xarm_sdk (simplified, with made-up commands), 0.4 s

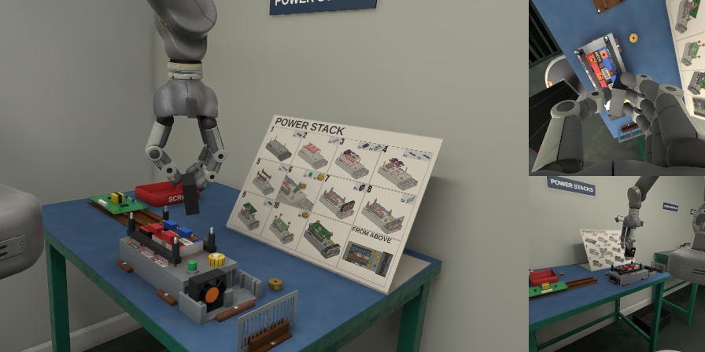R 457 -48 199, 9 6 -99, 77 -64 4, 20, tips 0 -20 174, 30 14 175, 0 24 178, -30 21 178. Base. Camera -133 -564 391, 84 49 -24, 52 -85 6
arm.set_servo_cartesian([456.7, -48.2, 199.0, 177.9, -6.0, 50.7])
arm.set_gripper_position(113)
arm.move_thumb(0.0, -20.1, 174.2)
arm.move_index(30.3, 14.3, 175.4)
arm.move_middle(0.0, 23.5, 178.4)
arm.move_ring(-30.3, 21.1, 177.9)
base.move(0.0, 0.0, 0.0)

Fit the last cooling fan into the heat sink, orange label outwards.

arm.set_servo_cartesian([452.6, -133.6, 196.6, 183.7, -5.8, 17.7])
arm.set_gripper_position(30)
arm.move_thumb(0.0, -10.7, 170.2)
arm.move_index(30.3, 14.2, 175.5)
arm.move_middle(0.0, 10.9, 174.4)
arm.move_ring(-30.3, 12.5, 175.0)
base.move(0.2, 0.0, 0.0)
